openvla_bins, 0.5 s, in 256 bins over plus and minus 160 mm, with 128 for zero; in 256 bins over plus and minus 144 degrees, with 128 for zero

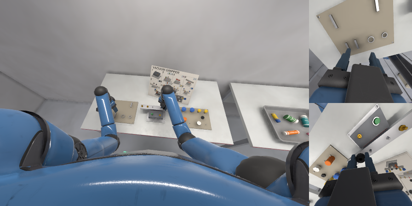R 80 37 847, 0 52 86, -81 -50 31, 27. L -337 44 848, 0 51 86, 81 50 -30, 59. Base. Head 6 59. Camera 894, 0 -51 -86

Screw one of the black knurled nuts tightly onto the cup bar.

60 112 140 128 123 120 0 128 128 128 128 128 128 160 128 128 128 128 128
